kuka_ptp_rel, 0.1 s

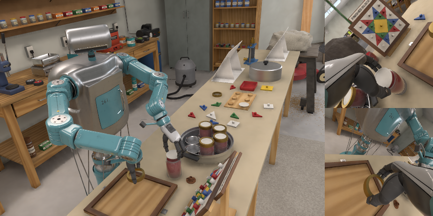R joints 88 47 -88 61 122 -93 -107, 499 -320 132, 0 1 -100, -49 87 1, 66, tips 15 6 125, 24 87 125, 6 87 125. L joints 84 -9 -86 60 44 -68 60, 574 -127 122, 0 0 -100, -96 27 0, 63, tips 15 -8 124, 24 -86 125, 7 -85 125. Torso joints 303. Base. Camera 1038 -963 818, -46 77 -44, 88 48 -8

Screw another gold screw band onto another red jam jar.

R: GRIP(50.9)
L: PTP_REL {A1 -0.26, A2 -0.32, A3 -0.10, A4 -0.59, A5 -0.18, A6 0.34, A7 -0.06}
L: GRIP(59.2)
